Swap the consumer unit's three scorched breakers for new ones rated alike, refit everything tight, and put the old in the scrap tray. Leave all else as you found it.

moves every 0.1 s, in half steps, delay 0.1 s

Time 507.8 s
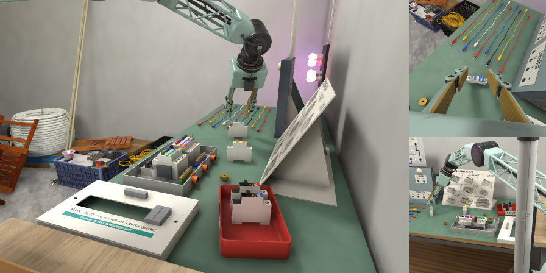C518 R536558515494583556600500510063e439454419

hold
R500502500
R500502500
hold
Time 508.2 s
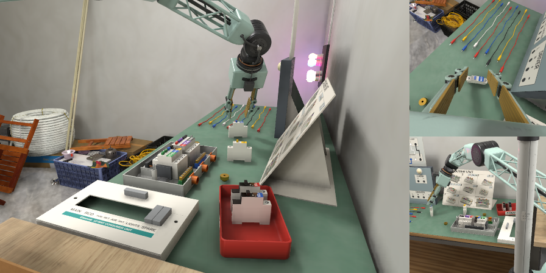C518 R536558515495582557600500509063e439454418

R500502500
hold
hold
hold
R503510499500500500495
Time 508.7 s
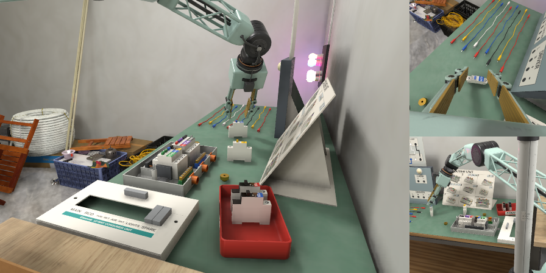C518 R536559515495582557600500509063e439454418

R503520497
R503526497500502500500
R503522497
R501512498
